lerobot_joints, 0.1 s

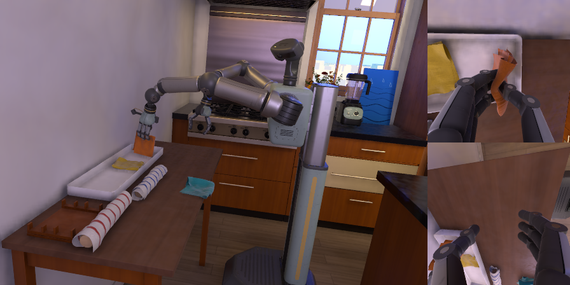R joints 124 43 -119 118 -66 10 -16, 518 -193 136, 19 9 -98, -98 1 -19, 70, tips 0 -45 145, 23 43 146, 0 43 146, -23 43 147. L joints 106 -3 -132 42 -51 39 -126, 760 22 116, 21 -19 -96, -12 -98 17, 1, tips 0 7 146, 23 -5 146, 0 -11 149, -23 -3 145. Torso joints 685. Base. Camera 208 1532 545, 12 -96 -27, -99 -14 8
{"right_j1.pos": 124.2, "right_j2.pos": 43.2, "right_j3.pos": -119.1, "right_j4.pos": 118.5, "right_j5.pos": -66.1, "right_j6.pos": 9.8, "right_j7.pos": -16.1, "right_grip.pos": 56, "right_thumb_x.pos": 0.0, "right_thumb_y.pos": -44.6, "right_thumb_z.pos": 145.0, "right_index_x.pos": 23.0, "right_index_y.pos": 43.1, "right_index_z.pos": 146.5, "right_middle_x.pos": 0.0, "right_middle_y.pos": 43.4, "right_middle_z.pos": 146.4, "right_ring_x.pos": -23.0, "right_ring_y.pos": 43.0, "right_ring_z.pos": 146.5, "left_j1.pos": 106.4, "left_j2.pos": -3.5, "left_j3.pos": -131.6, "left_j4.pos": 41.7, "left_j5.pos": -50.6, "left_j6.pos": 39.1, "left_j7.pos": -125.6, "left_grip.pos": 0, "left_thumb_x.pos": 0.0, "left_thumb_y.pos": 7.0, "left_thumb_z.pos": 145.6, "left_index_x.pos": 23.0, "left_index_y.pos": -5.3, "left_index_z.pos": 145.7, "left_middle_x.pos": 0.0, "left_middle_y.pos": -11.3, "left_middle_z.pos": 148.7, "left_ring_x.pos": -23.0, "left_ring_y.pos": -2.8, "left_ring_z.pos": 145.5, "t1.pos": 684.6, "forward.pos": 0.0, "left.pos": 0.0, "turn_left.pos": 0.0}

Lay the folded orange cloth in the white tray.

{"right_j1.pos": 124.2, "right_j2.pos": 43.3, "right_j3.pos": -119.1, "right_j4.pos": 118.5, "right_j5.pos": -66.1, "right_j6.pos": 9.8, "right_j7.pos": -16.1, "right_grip.pos": 56, "right_thumb_x.pos": 0.0, "right_thumb_y.pos": -43.6, "right_thumb_z.pos": 145.1, "right_index_x.pos": 23.0, "right_index_y.pos": 42.9, "right_index_z.pos": 146.4, "right_middle_x.pos": 0.0, "right_middle_y.pos": 43.5, "right_middle_z.pos": 146.4, "right_ring_x.pos": -23.0, "right_ring_y.pos": 42.6, "right_ring_z.pos": 146.5, "left_j1.pos": 105.9, "left_j2.pos": 0.1, "left_j3.pos": -129.4, "left_j4.pos": 45.1, "left_j5.pos": -49.2, "left_j6.pos": 36.8, "left_j7.pos": -125.8, "left_grip.pos": 0, "left_thumb_x.pos": 0.0, "left_thumb_y.pos": -3.1, "left_thumb_z.pos": 141.1, "left_index_x.pos": 23.0, "left_index_y.pos": -3.0, "left_index_z.pos": 144.4, "left_middle_x.pos": 0.0, "left_middle_y.pos": -0.7, "left_middle_z.pos": 144.7, "left_ring_x.pos": -23.0, "left_ring_y.pos": -0.8, "left_ring_z.pos": 144.6, "t1.pos": 684.6, "forward.pos": -0.2, "left.pos": 0.1, "turn_left.pos": 0.0}
